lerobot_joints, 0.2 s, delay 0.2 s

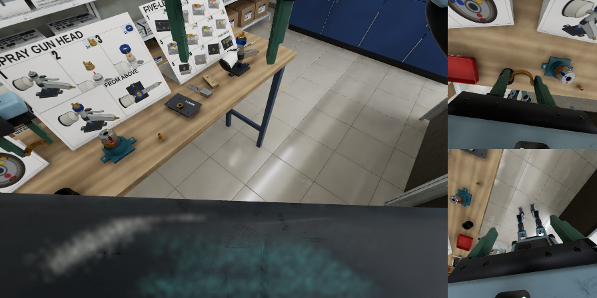R joints 119 7 -66 91 108 -115 91, 365 7 393, 0 0 -100, 0 -100 0, 110. L joints -49 93 62 113 -88 90 71, 357 479 159, -1 1 -100, 71 -70 -1, 49. Torso joints 496. Base. Camera 112 3 529, 56 2 -83, 4 -100 0
{"right_j1.pos": 118.6, "right_j2.pos": 7.4, "right_j3.pos": -65.7, "right_j4.pos": 90.5, "right_j5.pos": 107.8, "right_j6.pos": -115.2, "right_j7.pos": 90.5, "right_grip.pos": 100, "left_j1.pos": -49.0, "left_j2.pos": 93.2, "left_j3.pos": 62.0, "left_j4.pos": 112.6, "left_j5.pos": -88.5, "left_j6.pos": 90.5, "left_j7.pos": 70.7, "left_grip.pos": 45, "t1.pos": 496.5, "forward.pos": 0.0, "left.pos": 0.0, "turn_left.pos": 0.0}

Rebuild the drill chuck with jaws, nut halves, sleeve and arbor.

{"right_j1.pos": 118.3, "right_j2.pos": 7.5, "right_j3.pos": -65.9, "right_j4.pos": 90.5, "right_j5.pos": 107.7, "right_j6.pos": -115.0, "right_j7.pos": 90.4, "right_grip.pos": 100, "left_j1.pos": -49.0, "left_j2.pos": 107.2, "left_j3.pos": 55.9, "left_j4.pos": 108.2, "left_j5.pos": -84.5, "left_j6.pos": 81.7, "left_j7.pos": 44.5, "left_grip.pos": 36, "t1.pos": 497.6, "forward.pos": -0.1, "left.pos": 0.1, "turn_left.pos": 0.0}
